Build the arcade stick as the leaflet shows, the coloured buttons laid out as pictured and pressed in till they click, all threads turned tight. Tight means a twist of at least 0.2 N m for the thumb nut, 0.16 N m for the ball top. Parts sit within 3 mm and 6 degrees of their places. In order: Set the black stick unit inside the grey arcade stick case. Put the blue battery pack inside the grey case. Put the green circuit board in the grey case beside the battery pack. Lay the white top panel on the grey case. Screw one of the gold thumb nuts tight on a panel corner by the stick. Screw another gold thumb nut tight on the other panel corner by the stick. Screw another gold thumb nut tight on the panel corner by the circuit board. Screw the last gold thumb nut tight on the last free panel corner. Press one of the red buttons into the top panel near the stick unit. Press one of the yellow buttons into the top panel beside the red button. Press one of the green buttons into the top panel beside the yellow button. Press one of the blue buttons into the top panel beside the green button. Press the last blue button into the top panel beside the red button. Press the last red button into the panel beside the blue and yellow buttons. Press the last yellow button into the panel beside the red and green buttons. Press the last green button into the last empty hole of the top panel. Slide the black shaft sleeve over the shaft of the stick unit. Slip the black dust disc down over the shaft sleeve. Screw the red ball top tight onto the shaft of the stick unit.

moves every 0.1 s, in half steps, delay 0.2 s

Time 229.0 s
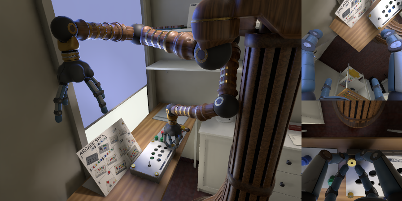C523 R526699510500600500409500458033t500474679i527500679m500526679r473500679e581589430 L428567408500600500547500588195t500610679i610500679m500390679r390500679e484507495

R503502501500468500500t500505500i495500500m500495500r506500500e472482497
R504502502500486500500t500505500i494500500m500494500r506500499
Rt500505500i495500500m500495500r506500500
Rt500503500i499500500m500497500r506500500
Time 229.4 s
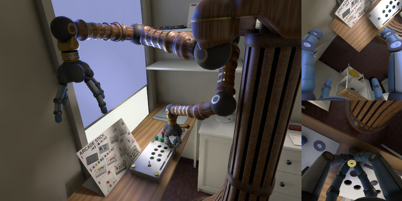C523 R526699510500600500430500429023t500479679i522500679m500521679r479500679e577586429 L428567407500600500547500588195t500610679i610500679m500390679r390500679e484507495

R503500501t500502498i495500497m500495497r504500497
R503502501500514500500t500505497i490500495m500491495r508500495e469478497
R503502501500536500500t500507495i487499493m500488493r510500493e443458495
R503500501500562500500t500506497i491500495m500491495r508500495
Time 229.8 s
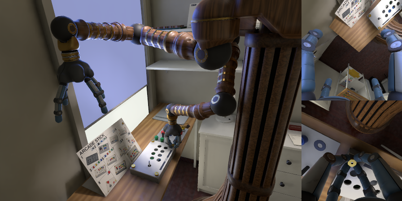C523 R526699510500600500429500429020t500481679i521500680m500520680r481500680e577586429 L428567407500600500547500588195t500610679i610500679m500390679r390500679e484507495

R503498501500584500500t500506497i490500495m500490495r509500495e417436503
R503498501500598500500t500507497i489501495m500489495r511500495
R503498501502602499500t500508496i488501494m500488494r512500494
R503498501502602499500e402424530
